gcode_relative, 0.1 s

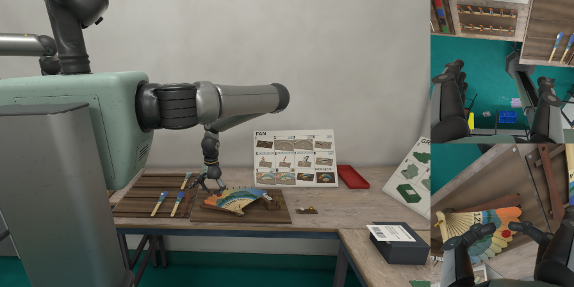R 403 -262 73, 2 3 -100, 43 90 3, 19, tips 0 -20 129, 23 102 129, 0 17 131, -23 103 129. L 418 359 415, -1 0 -100, 0 -100 0, 126, tips 0 76 145, 23 -74 147, 0 -74 147, -23 -74 147. Base. Camera -510 -392 632, 94 11 -33, 10 -99 -5

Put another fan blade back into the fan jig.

T1 G91 G1 X0.5 Y25.8 Z-0.6 A-0.2 B0.1 C2.7 S19.6
